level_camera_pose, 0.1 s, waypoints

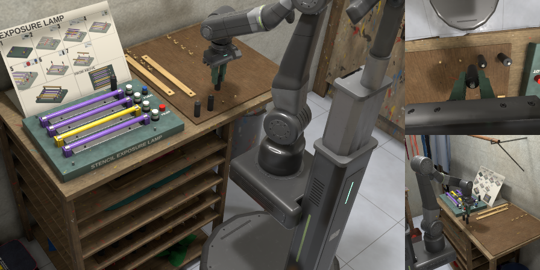R 104 1004 1457, 0 100 0, -78 0 -63, 21. Base. Camera 1135, 3 65 76, 100 -5 0
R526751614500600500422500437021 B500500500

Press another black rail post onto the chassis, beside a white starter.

R526751614500600500423500436000 B498572501
